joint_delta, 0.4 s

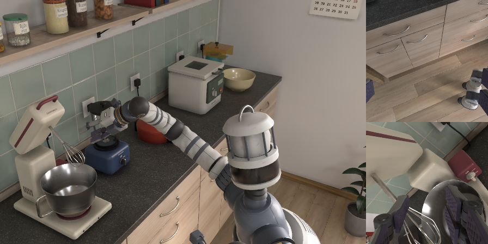R joints 140 48 105 87 58 103 108, 524 -373 344, 73 -39 -56, -68 -26 -69, 46. L joints 145 71 105 103 132 97 -16, 329 242 270, 26 -56 -78, -92 -39 -3, 120. Torso joints 404. Camera 516 863 1043, -23 -85 -48, -97 25 2

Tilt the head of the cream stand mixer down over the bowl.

R526434508424417453624497
